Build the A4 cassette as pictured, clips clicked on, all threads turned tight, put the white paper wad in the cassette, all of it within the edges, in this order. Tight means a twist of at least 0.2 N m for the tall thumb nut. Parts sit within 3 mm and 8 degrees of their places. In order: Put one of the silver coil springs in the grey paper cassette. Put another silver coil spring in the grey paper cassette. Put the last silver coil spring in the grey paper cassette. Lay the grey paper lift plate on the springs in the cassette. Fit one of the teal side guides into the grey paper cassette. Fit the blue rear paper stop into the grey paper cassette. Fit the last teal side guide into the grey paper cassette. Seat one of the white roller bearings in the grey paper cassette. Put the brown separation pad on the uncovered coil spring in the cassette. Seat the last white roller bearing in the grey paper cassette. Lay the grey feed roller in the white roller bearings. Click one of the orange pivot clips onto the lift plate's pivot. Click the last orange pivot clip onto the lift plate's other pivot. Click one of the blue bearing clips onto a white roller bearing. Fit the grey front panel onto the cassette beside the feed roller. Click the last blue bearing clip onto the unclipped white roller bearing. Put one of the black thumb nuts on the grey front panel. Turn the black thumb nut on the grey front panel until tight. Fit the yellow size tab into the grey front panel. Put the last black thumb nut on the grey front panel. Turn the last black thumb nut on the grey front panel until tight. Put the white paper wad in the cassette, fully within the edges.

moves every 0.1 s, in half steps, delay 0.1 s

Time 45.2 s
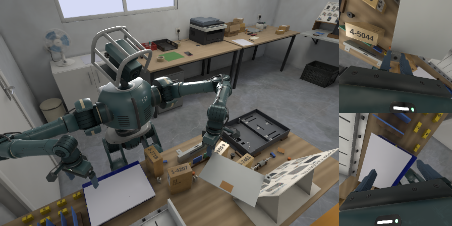C538 R407675360500600500405500531110e334636373 L541664389499600499449499414023e562617462

L533500550498428501500
L533500550500428500500
L535500551500428500500
L535500551500428500500
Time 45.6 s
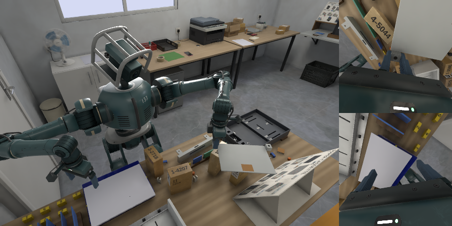C538 R407675360500600500405500531110e334636373 L548664400499600499499499400023e565618473

L533500550500428500500e504506557
L533498550500428500500e502506554
L533498550502430499500e501510552
L534500552502430499500e501516550
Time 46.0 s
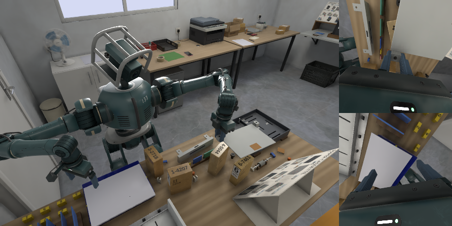C538 R407675360500600500405500531110e334635373 L555664411499600499550500414023e566620485

L534500552502428499500e499516551
L534500552500428500500
L533498550502428499500
L533500550502428499500
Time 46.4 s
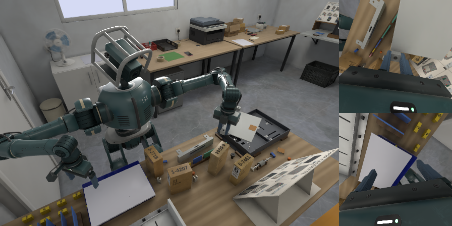C538 R407675360500600500405500531110e334635373 L562664422499600499587501450023e566624496

L533500550502428499500
L534500552500428500500
L534498552502428499500
L533498550502428499500
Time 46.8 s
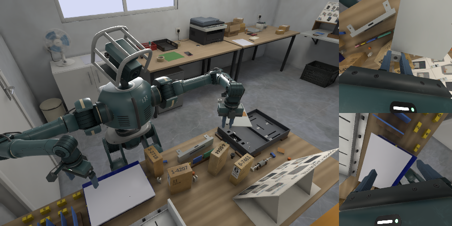C538 R407675360500600500405500531110e334635373 L568664432499600499600501501023e565629505

L533500550502428499500
L534500552502428499500
L534500552503430501500
L533500550503430501500
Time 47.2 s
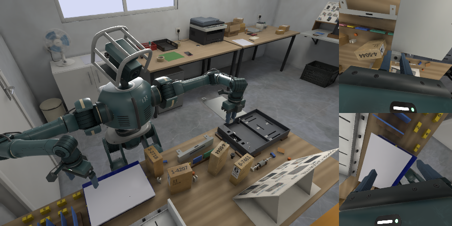C538 R407675360500600500405500531110e334635373 L575664443500600499586501551023e562635513

L531500551503428501500
L531500551502430499500
L527500544500440500500
L522500536500450500500
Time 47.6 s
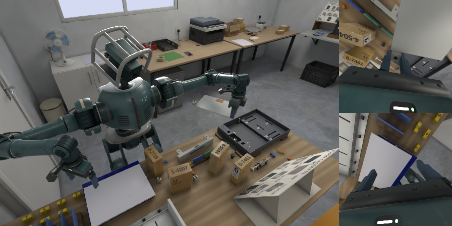C538 R407675360500600500405500531110e334635373 L582664454500600499549501587023e560639519

L520500532503454501500
L522498536503450501500
L527498540501442502500
L528500546501436502500
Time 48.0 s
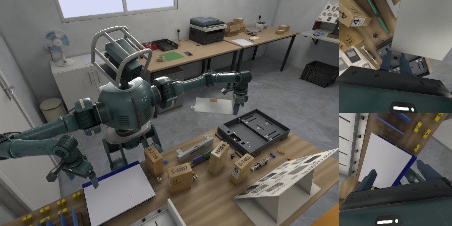C538 R407675360500600500405500531110e334635373 L587664461500600499514501599023e558642523

L530500550503432501500
L533498550503430501500
L533498550501430502500
L533500550500430500500
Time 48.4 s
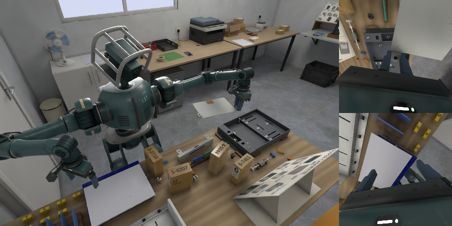C538 R407675360500600500405500531110e334635373 L594664471500600500465500594023e555641527

L531500551500428500500
L531500551500428500500
L531500551500428500500
L533500550500428500500
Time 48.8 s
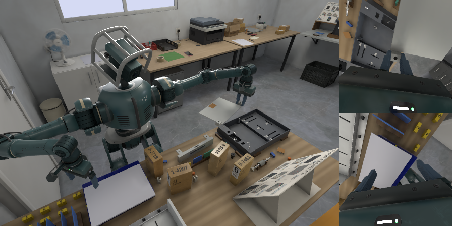C538 R407675360500600500405500531110e334635373 L600664482500600500423500564023e553641530

L533498550501428502500
L533498550501430502500
L531500551500430500500
L531502551500428500500
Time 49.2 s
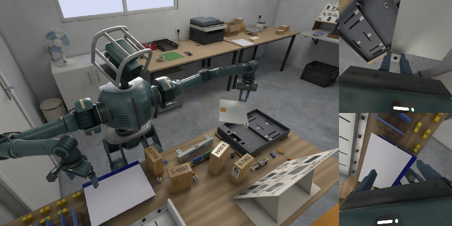C538 R407675360500600500405500531110e334635373 L608664493499600501401499516023e552641531

L533502550500428500500
L530520545500434500500
L526550538500444500500
L518584529499462498500
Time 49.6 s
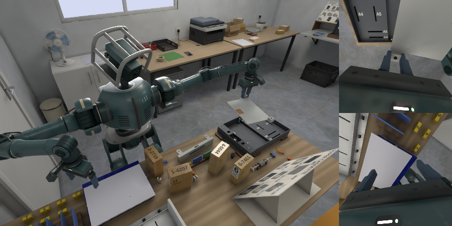C538 R407675360500600500405500531110e334635373 L614666503499600500406500465023e552640531

L510614513499482498500
L502630503
L499634498
L499614498e497508506
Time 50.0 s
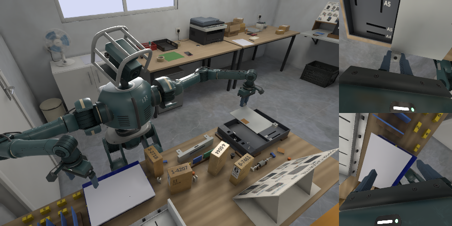C538 R407675360500600500405500531110e334635373 L617688507499600501414500449023e548641535

Re501506497 L499580498e498510501
L501546497
L501520497
L499508498
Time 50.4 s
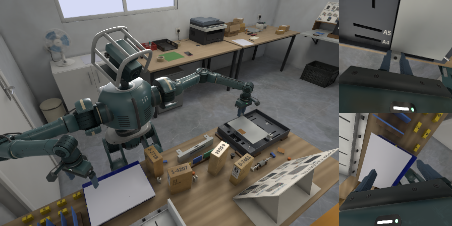C538 R407675360500600500405500531110e334636373 L617706507500600501414500449023e548642535

hold
hold
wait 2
L500498500497500499500
hold
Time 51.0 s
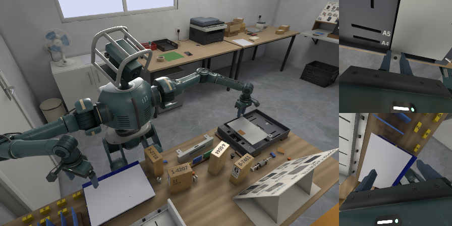C538 R407675360500600500405500531110e334636373 L617707507500600501414500449023e548642535

hold
hold
L502502499
L501506497496498497500
L501510497
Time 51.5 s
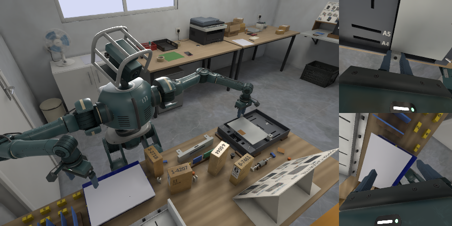C538 R407675360500600500405500531110e334636373 L617707507500600500414500449023e548642536

L501510497496500497500
L501512497
L500512500
L500510500
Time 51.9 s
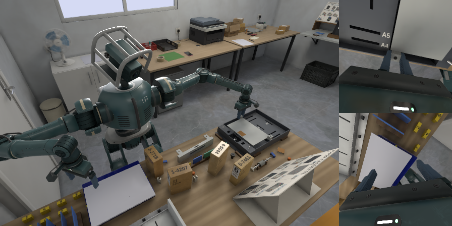C538 R407675360500600500405500531110e334636373 L617710506501600498414500449023e548642536

L500510500
L500510500
L500510500
L502510499
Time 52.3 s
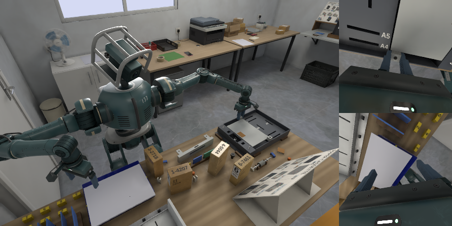C538 R407675360500600500405500531110e334636373 L617712506501600498414500449023e548642536

L499510498
L499512498
L500512500
L502510499
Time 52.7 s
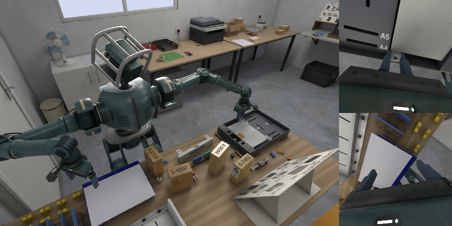C538 R407675360500600500405500531110e334636373 L617715506501600498414500449023e548642535

L500510500
L499510498
L499510498
L500510500
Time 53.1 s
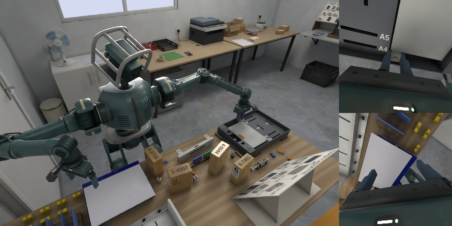C538 R407675360500600500405500531110e334636373 L617717506501600498414500449023e549642535

L502508499
hold
hold
L500502500500500500510
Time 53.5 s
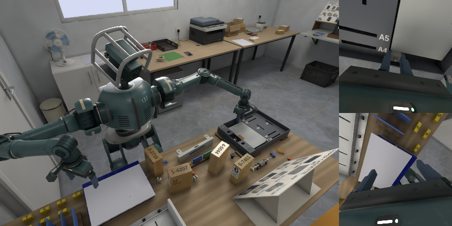C538 R407675360500600500405500531110e334636373 L617719506501600498414500449023e549642534

L500502500500500500507
hold
hold
L501496502
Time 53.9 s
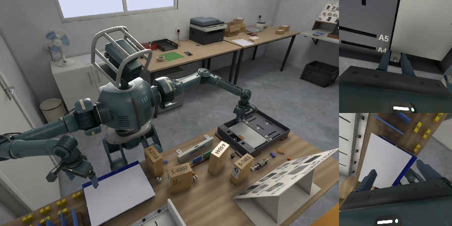C538 R407675360500600500405500531110e334636373 L617719506501600498414500449030e549642534

L499480503
L497460499500502500500
L490446490500516500500
L479444479500532500500
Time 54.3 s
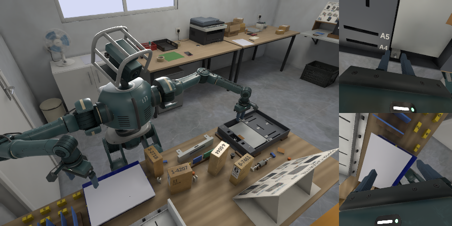C538 R407675360500600500405500531110e334636373 L617713506501600498413500450030e548642535

L467462470502552499500
L458482462502566499497e484502516
Re499494503 L454492459502572499500e485506515
L453492457500572500500e488506511
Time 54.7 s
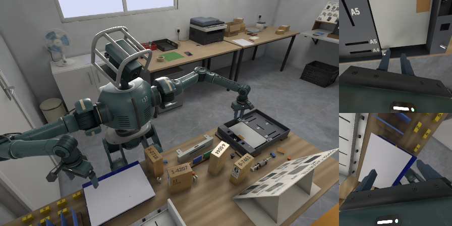C538 R407675360500600500405500531110e334636373 L609706499502600499401501488027e545641538

L453492457500572500500
L455494456500572500500
L455492456500572500500
L453492457503572501500
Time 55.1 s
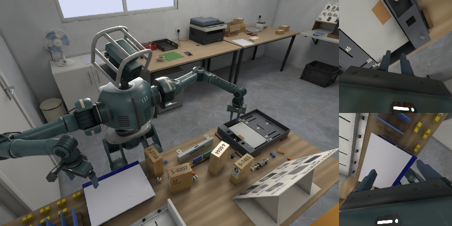C538 R407675360500600500405500531110e334635373 L600705490502600498408502539027e543642541

L453494457503572501500
L455494456500572500500e503502501
L455492456500572500500e503504498
L453492457501572502497e502504495
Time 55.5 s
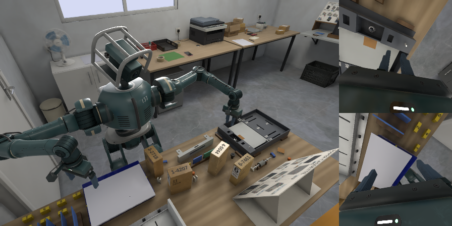C538 R407675360500600500405500531110e334635373 L590703481501600499440502580027e543641541

L453492457501572502500e509502492
L455492456500572500500e510500490
L455492456502572499500e512500489
L452492456502574499500e515500485
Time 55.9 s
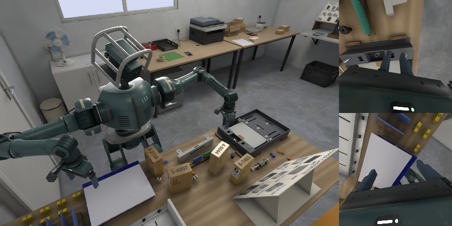C538 R407675360500600500405500531110e334635373 L580701472501600499489501599024e544642539

L453494457500572500500e516500484
L455494456501572502500e519500480
L455492456501572502500
L455492456502572499497
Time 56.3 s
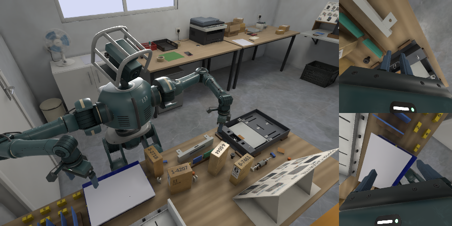C538 R407675360500600500405500531110e334635373 L570700463501600499541501591024e547642536

L453492457502572499497
L452492456500572500500
L452492456501572502500
L455492456501572502500
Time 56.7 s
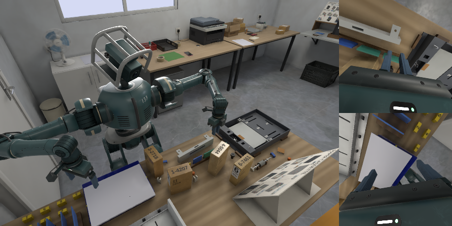C538 R407675360500600500405500531110e334635373 L561698454501600499581500559021e552641530

L455492456500574500500
L453494457500572500500
L453492457502572499500
L452492456503572501500
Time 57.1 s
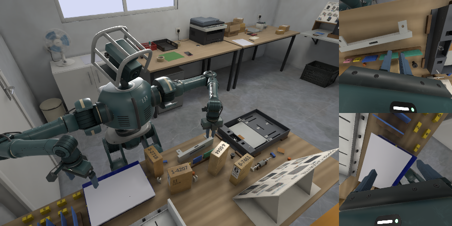C538 R407675360500600500405500531110e334635373 L551697445500600499600500510021e558641522

L454492455501572502500
L455492456500572500497
Re500502500 L453492457500572500500e522492437
L453492457500572500500
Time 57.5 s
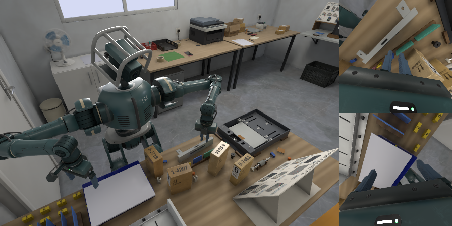C538 R407675360500600500405500531110e334635373 L541695436500600500591500458018e564641509

L455492456500570500500
L457494460501566502500
L467496470501550502500
L479496479500534500500
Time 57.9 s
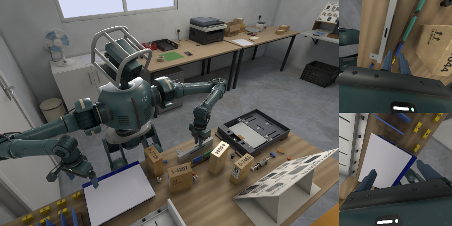C538 R407675360500600500405500531110e334636373 L532693428500600500560500420018e568640495

L490498490500516500500
hold
hold
hold
B500501500
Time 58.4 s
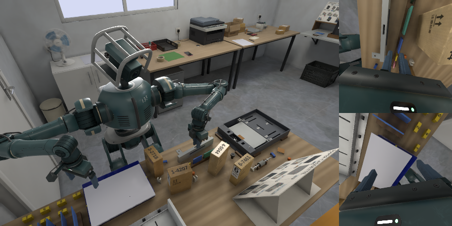C538 R407675360500600500405500531110e334636373 L530693426500600500552500414018e569640490

B500505500
B500511500
B500518500
B499523500
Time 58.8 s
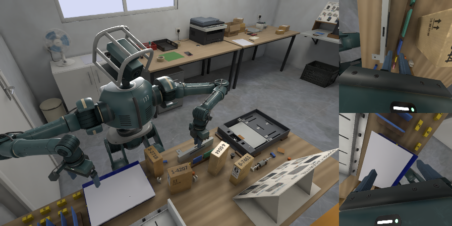C538 R409675361500600500405500531110e336636374 L533693427500600500552500414018e570640492

B499527500
B499530500
B499533499
B499536499
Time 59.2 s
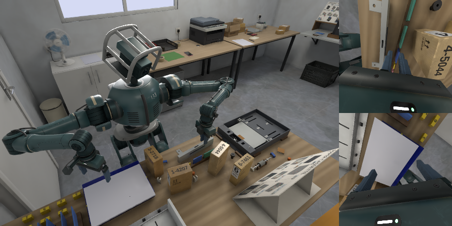C538 R419675368500600500405500531110e345636380 L542693434500600500552500414018e579640497

B499537500
B499538500
B499537500
B499536500
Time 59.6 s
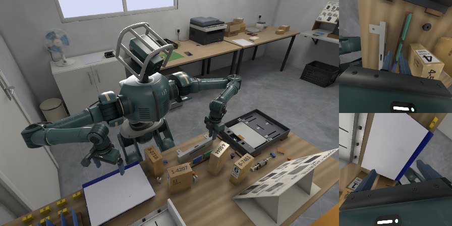C538 R432675376500600500405500532110e358636388 L556693442500600500552500414018e592640505

B500533500
B500531499
B499527499
B499523500
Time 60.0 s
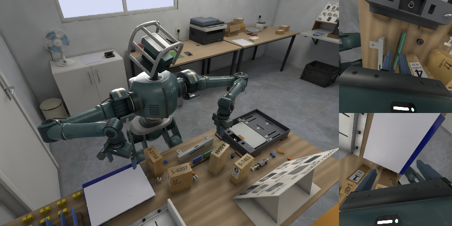C538 R444675383500600500405500532110e370636396 L567693449500600500551500414018e604640513

B499518500
B500513500
B500506500
hold
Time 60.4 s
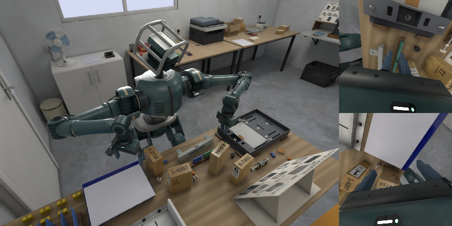C538 R450675387500600500405500532110e377636400 L573693453500600500551500414018e611640517

hold
hold
hold
L499510489
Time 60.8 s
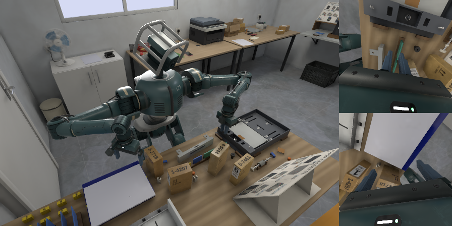C538 R450675387500600500405500532110e377636400 L573693453500600500552500414018e611640517

L495522475
L495538462
L494550457
L497548470
